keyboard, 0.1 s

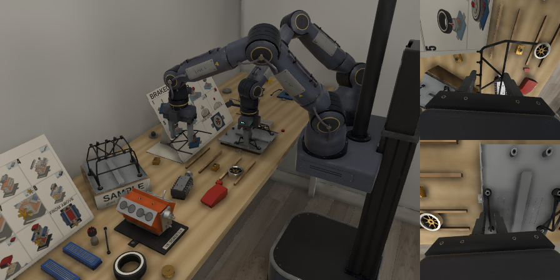R 134 701 1204, -1 100 0, 45 0 89, 20. L -119 603 1076, 0 100 0, 90 -1 -43, 61. Base. Camera 751, -1 50 87, 100 3 0

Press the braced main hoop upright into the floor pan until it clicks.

R> d1 r14 w2 z40 L> x10
